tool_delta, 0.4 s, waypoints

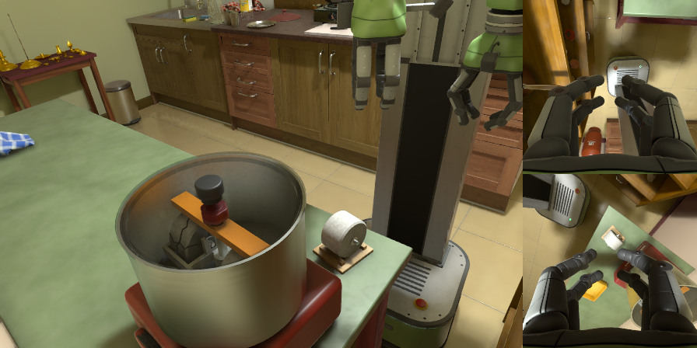R 147 215 522, 0 100 1, -13 1 -99, 28, tips 18 -25 146, 18 19 145, -18 19 145, -18 -19 145. L 370 305 595, 0 100 0, -76 0 65, 24, tips 18 24 146, 18 -16 145, -18 -16 145, -18 16 145. Base. Camera 535, -5 54 84, 100 10 0

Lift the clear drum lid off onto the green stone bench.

R523555490499500526507t500500501i500507501m500507501r500494501 L499500500500500500506t500499501i500493502m500493502r500507502 B500500500
